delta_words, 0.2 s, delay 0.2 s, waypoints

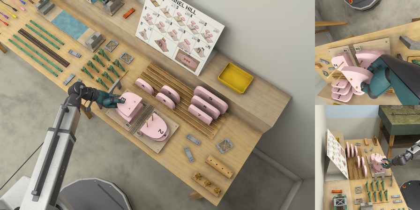R -174 1262 493, 100 6 -1, -6 100 2, 19, tips 15 29 121, 22 63 123, 4 63 122, -12 66 118, -27 59 108. Base. Camera 1386, 0 93 36, 100 0 0

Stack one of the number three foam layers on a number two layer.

R right 3 down 18 near 5 ccw 1 open 18t500492500i500509500m500509500r500509501l500514500 B500500500
